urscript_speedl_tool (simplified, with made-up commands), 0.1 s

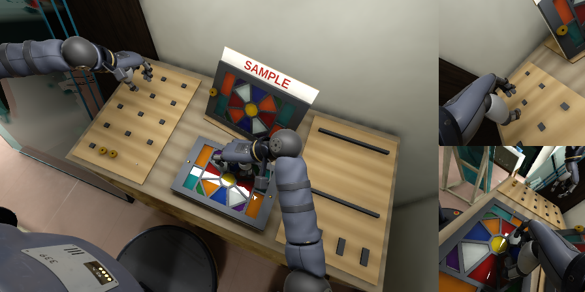R 18 675 232, -10 99 -13, -91 -3 41, 32, tips 16 13 108, 16 78 108, 7 44 74, -10 41 65, -22 39 60. L -267 595 505, 0 100 0, -57 0 -82, 35, tips 15 -22 124, 23 -72 125, 6 -72 126, -10 -40 66, -21 -39 59. Base. Camera 708, -2 91 42, 100 3 0

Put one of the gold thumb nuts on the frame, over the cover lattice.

right: speedl(in_tool([0.006, 0.001, -0.054, 0.05, -0.17, 0.00]), a=5)
right: rq_move(177)
right: set_thumb([0.000, 0.000, 0.000])
right: set_index([0.000, 0.000, 0.000])
right: set_middle([0.000, 0.000, 0.000])
right: set_ring([0.000, 0.000, 0.000])
right: set_little([0.000, 0.000, 0.000])
left: speedl(in_tool([0.000, 0.000, 0.000, 0.00, 0.00, 0.00]), a=5)
left: rq_move(161)
left: set_thumb([0.000, 0.000, 0.000])
left: set_index([0.000, 0.000, 0.000])
left: set_middle([0.000, 0.000, 0.000])
left: set_ring([0.000, 0.000, 0.000])
left: set_little([0.000, 0.000, 0.000])
set_base([0.000, 0.000, 0.00])
